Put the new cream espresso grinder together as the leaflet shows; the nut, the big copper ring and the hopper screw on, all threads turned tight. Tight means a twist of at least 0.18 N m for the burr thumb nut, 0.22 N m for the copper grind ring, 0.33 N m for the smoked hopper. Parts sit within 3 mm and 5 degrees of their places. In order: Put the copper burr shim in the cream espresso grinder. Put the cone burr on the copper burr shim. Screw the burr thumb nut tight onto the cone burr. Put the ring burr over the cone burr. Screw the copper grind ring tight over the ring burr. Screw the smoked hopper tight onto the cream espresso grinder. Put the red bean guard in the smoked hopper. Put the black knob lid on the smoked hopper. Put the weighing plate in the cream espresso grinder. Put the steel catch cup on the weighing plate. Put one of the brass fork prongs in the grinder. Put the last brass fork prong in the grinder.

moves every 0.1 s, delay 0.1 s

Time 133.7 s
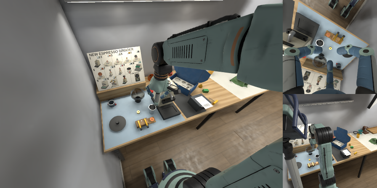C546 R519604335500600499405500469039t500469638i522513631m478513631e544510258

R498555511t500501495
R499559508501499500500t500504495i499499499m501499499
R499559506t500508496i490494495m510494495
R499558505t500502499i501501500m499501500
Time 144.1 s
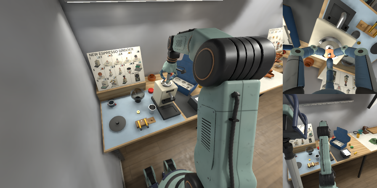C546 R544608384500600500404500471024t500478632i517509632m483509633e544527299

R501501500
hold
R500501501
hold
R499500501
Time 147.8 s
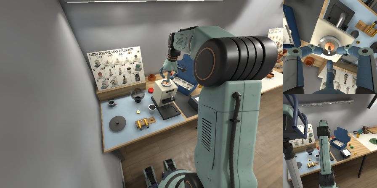C546 R544604384500600500404500471038t500473633i524513633m476513633e544527298

R500497500
hold
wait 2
Rt500496504i504502504m496502504
Rt500484511i516510512m484510512
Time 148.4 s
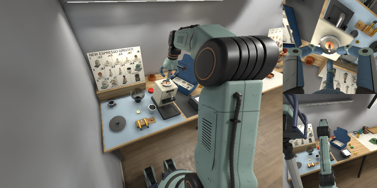C546 R544603384500600500404500471039t500473633i524514633m476513633e544527298

Rt500465515i533520515m466520515
Rt500455509i539523509m461523509
Rt500466502i527515502m474515502
Rt500480498i516509498m484509498
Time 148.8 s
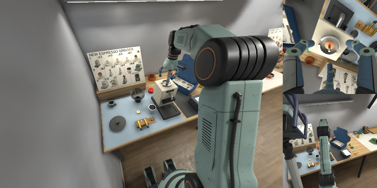C546 R544603384500600500404500471124t500431648i561535649m439535649e544527298

Ri507504498m493504498
hold
R500499500
R501495499500501500500
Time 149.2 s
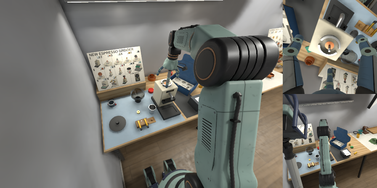C546 R544603384500600500404500471142t500418647i571541647m429541647e544527298

R503490498
R510482495500502500500
R518475490500503500500
R526469486500503500500
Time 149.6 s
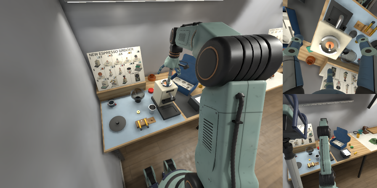C546 R547597383500600500404500473142t500418646i571541647m429541646e546525295

R530467483500503500500
R527470484500503500500
R522475487499503499500
R516483492499502499500
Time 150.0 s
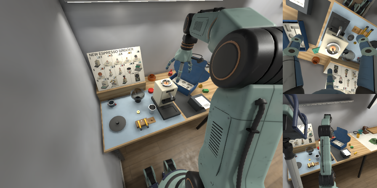C546 R559583376500600500402500478142t500418646i571541647m429541646e549521289

R510489495
R505495498500501500500
hold
R500500500
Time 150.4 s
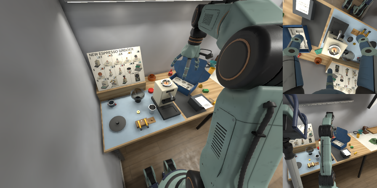C546 R563579374500600500402500480142t500418646i571541647m429541646e549520288

hold
hold
B500499500
B500497501
B500495502
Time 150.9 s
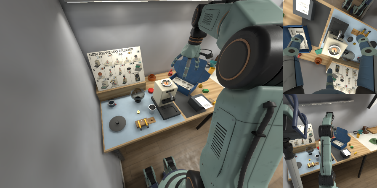C546 R563579374500600500402500480142t500418646i571541647m429541646e550520288

B500493503
B501491503
B501489504
B501487505
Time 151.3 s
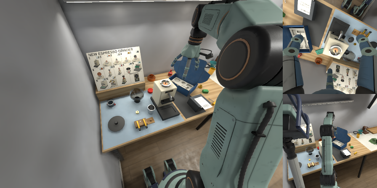C546 R563579374500600500402500480142t500418646i571541647m429541646e550520288

B501485506
B501483507
B501481508
B501479508
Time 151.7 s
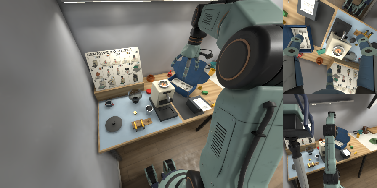C546 R563579374500600500402500480142t500418646i571541647m429541646e550520288

B501477509
B502475509
B502474510
B502472511
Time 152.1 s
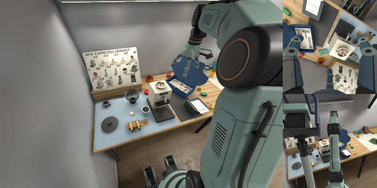C546 R563579374500600500402500480142t500418646i571541647m429541646e549520288

B502470512
B502469512
B502468512
B502466513
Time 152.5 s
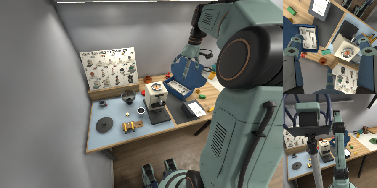C546 R563579374500600500402500480142t500418646i571541647m429541646e550520288

B502465513
B502465514
B502464514
B502463514
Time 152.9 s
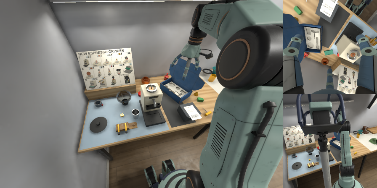C546 R563579374500600500402500480142t500418646i571541647m429541646e550520288

B503462515
B503460515
B503460515
B503460515
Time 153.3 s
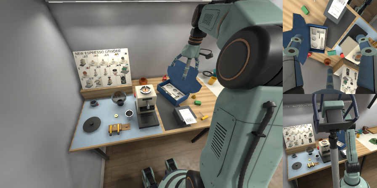C546 R563579374500600500402500480142t500418646i571541647m429541646e549520288

B502460516
B502460516
B503460516
B503459515
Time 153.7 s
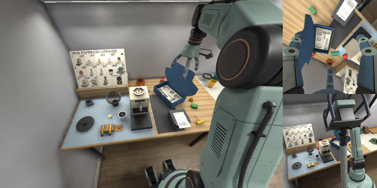C546 R563579374500600500402500480142t500418646i571541647m429541646e549520288

B503459515
B503461515
B503461516
B502461515
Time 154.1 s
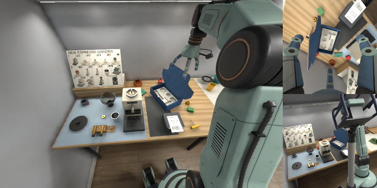C546 R563579374500600500402500480142t500418646i571541647m429541646e550520288

B502462515
B502462515
B503463514
B503464513
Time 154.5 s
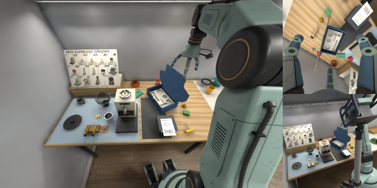C546 R563579374500600500402500480142t500418646i571541647m429541646e549520288

B502466513
B502467513
R499500499 B502467513
B502468512
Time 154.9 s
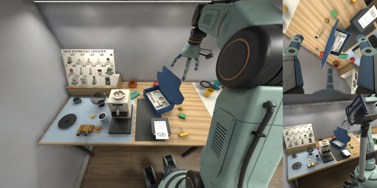C546 R563579374500600500402500480142t500418646i571541647m429541646e550520288

B502470512
B502473511
B501474510
B501475509
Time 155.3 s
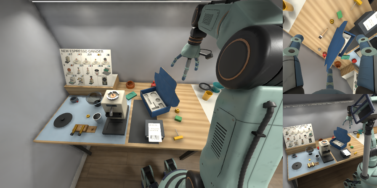C546 R563579374500600500402500480142t500418646i571541647m429541646e550520288

B501477509
B502479508
B502481507
B501483507
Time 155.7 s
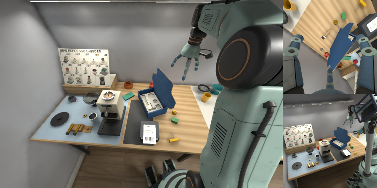C546 R563579374500600500402500480142t500418646i571541647m429541646e549520288

B500485506
B500486505
B501488504
B501491504
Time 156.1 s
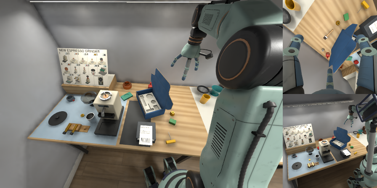C546 R563579374500600500402500480142t500418646i571541647m429541646e549520288

B501493503
B500495502
hold
hold
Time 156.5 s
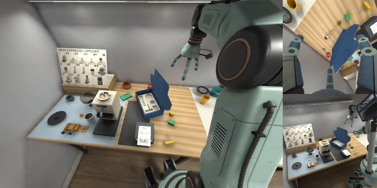C546 R563579374500600500402500480142t500418646i571541647m429541646e549520288

hold
hold
hold
R498504506t500504500i497498500m503498500
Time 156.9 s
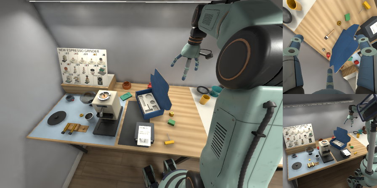C546 R563579374500600500402500480142t500418646i571541647m429541646e549520288

R495510512501501501500t500513500i490494500m511494500
R491520521502502502500t500512500i490494500m510494500
R488529528503502502500t500510500i491494500m510494500
R488535530504502503500t500506500i490494500m510494500
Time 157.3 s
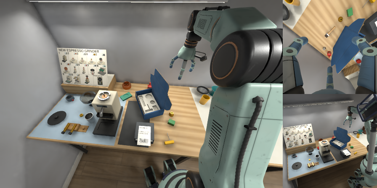C546 R559587383498600502402499482121t500431647i560534647m441534647e549524295

R488537530505503504500t500505500i490495500m510494500
R488538529505503504500t500505500i490495500m510494500
R488539529505503504500t500506500i490495500m510494500
R488539528505503504500t500507500i490494500m510494500
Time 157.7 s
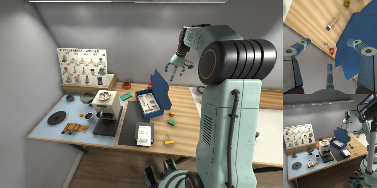C546 R554604396493599509401494486097t500439647i548528647m453527647e550531304

R488540528505503504500t500508500i490494500m510494500
R489540528505503504500t500509500i490494500m510494500
R489541527504503504500t500509500i490494500m511494500
R489541527504503504500t500509500i490494500m509495500
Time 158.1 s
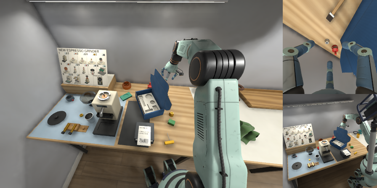C546 R549622408488598515401489490071t500449647i535521647m465520647e549541314

R489541526505503504500t500511500i495497500m505497500
R490542525505503504500t500512500i496498500m503498500
R490542524505503504500t500505500
R491540522504502503500t500503499i493496498m506497498
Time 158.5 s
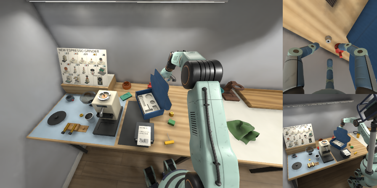C546 R544640419483596521401484493054t500462647i529517647m471516647e549553323

R493537517503502503500t500505500i499499500m501500500
R496527511503502502500t500504499i497498499m503498499
R498517506t500504500i503501501m498501501
R499508502501500501500
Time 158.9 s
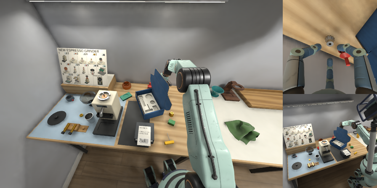C546 R542653424481595525402482495047t500466646i526515646m474515646e549562328

R500502500
Ri501501500
hold
R500500500t500505500i495497500m505497500
R500504500i495497500
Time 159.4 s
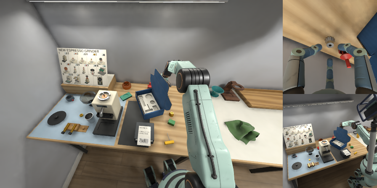C546 R542653424480595525402481495049t500468647i529516647m472516647e549562328

R499508499t500505500i495497500m505497500
R499514499t500505500i495497500m505497500
R499517500500501499500t500505500i495497500m505497500
R500515500t500505500i495497500m505497500
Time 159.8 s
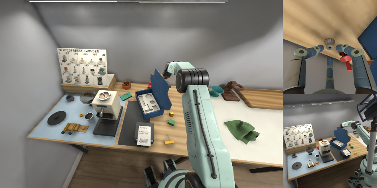C546 R542658424480595525402481495034t500475647i522513647m479512647e549564329

R500509500500500500500t500505500i495497500m505497500
Rt500505500i495497500m505497500
R500501500t500505500i495497499m505497499
Rt500505500i497498499m501499499
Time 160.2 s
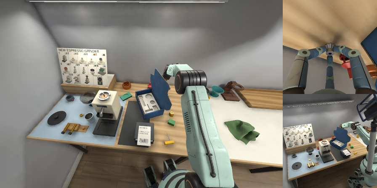C546 R542661424481595525402481495022t500481647i517509647m484509647e549565329

Rt500502499i495498498m505497498
Rt500506497i489494495m511494495
Rt500511494i484490491m517490491
Rt500512494i482490490m519490490
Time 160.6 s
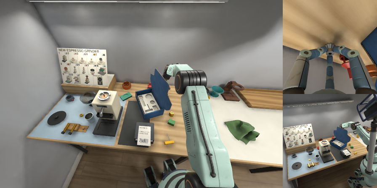C546 R542661424481595525402481495019t500483646i516509647m484509647e549565329

hold
R500501500
Rm517490490
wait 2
R500492500
